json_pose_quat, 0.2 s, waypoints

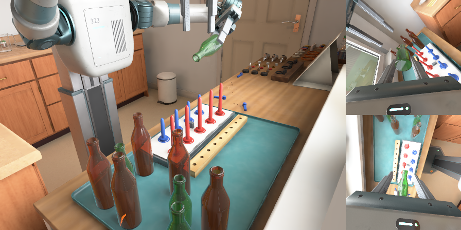R 525 14 401, 1 1 -100, -100 0 -1, 72. L 517 130 327, 21 -89 -40, -77 11 -63, 53. Base. Camera 909 -606 498, -55 69 -47, 80 60 -5
{"right": {"position": [0.525, 0.014, 0.401], "rotation": [0.006, -0.708, 0.706, 0.001], "gripper": 0.072}, "left": {"position": [0.517, 0.130, 0.327], "rotation": [0.155, 0.415, -0.728, 0.524], "gripper": 0.053}, "base": [0.000, 0.000, 0.000]}

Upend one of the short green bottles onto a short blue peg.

{"right": {"position": [0.524, -0.046, 0.401], "rotation": [0.003, -0.708, 0.706, 0.000]}, "left": {"position": [0.506, 0.136, 0.317], "rotation": [0.114, 0.429, -0.776, 0.449], "gripper": 0.043}}
